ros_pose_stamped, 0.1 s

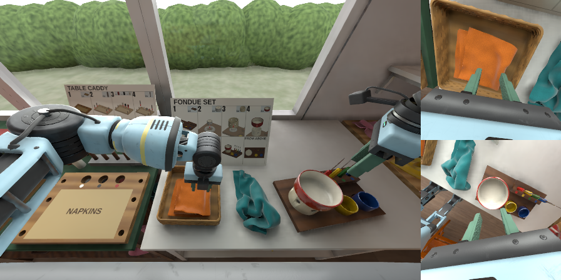R 370 -344 278, 0 1 -100, 72 -69 -1, 42. L 409 33 75, 0 13 -99, 0 -99 -13, 41. Base. Head 0 46. Camera 182 0 552, 70 0 -72, 0 -100 0
right_pose: {position: {x: 0.3702, y: -0.3444, z: 0.2776}, orientation: {x: -0.920, y: -0.391, z: -0.001, w: 0.004}}
right_gripper: {position: 0.0418}
left_pose: {position: {x: 0.4092, y: 0.0333, z: 0.0746}, orientation: {x: -0.998, y: 0.002, z: 0.002, w: 0.064}}
left_gripper: {position: 0.0406}
base: {forward: 0.0000, left: 0.0000, turn_left: 0.000}
head: {pan: 0.000, tilt: 0.797}

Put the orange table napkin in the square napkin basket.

right_pose: {position: {x: 0.3703, y: -0.3443, z: 0.2777}, orientation: {x: -0.920, y: -0.391, z: -0.001, w: 0.004}}
left_pose: {position: {x: 0.4092, y: 0.0344, z: 0.0857}, orientation: {x: -0.998, y: 0.002, z: 0.002, w: 0.060}}
base: {forward: 0.0000, left: -0.0001, turn_left: 0.000}
head: {pan: 0.000, tilt: 0.794}
